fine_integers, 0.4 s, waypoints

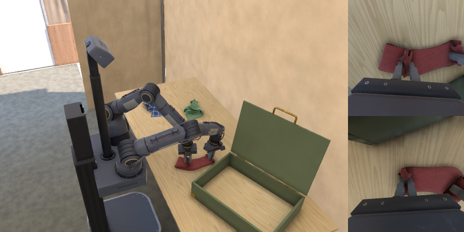R 578 -146 15, -14 -2 -99, -97 -18 14, 8. L 428 -132 34, 5 -2 -100, 94 -33 5, 18. Base. Camera -161 -1399 1387, 30 75 -59, 93 -37 0
57753,-14620,1504,23272,-19417,-1390,816,42825,-13162,3448,25330,17882,470,1782,0,0,0

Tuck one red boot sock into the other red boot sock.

57744,-14642,1311,23297,-19452,-1345,491,43430,-13377,3376,24912,17589,974,3483,4,-43,0
